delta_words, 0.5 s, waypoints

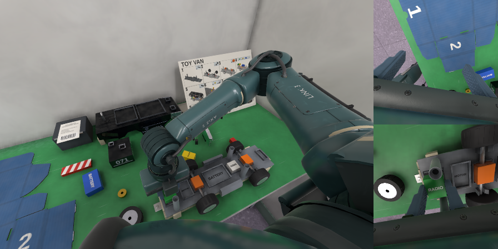R -53 441 189, 0 100 0, 91 0 42, 35. L -456 319 2, 0 100 -1, 8 1 100, 110. Base. Head -25 43. Camera 517, 0 68 73, 100 0 0

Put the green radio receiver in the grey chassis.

R down 7 close 34 L right 0 cw 1 B500500500
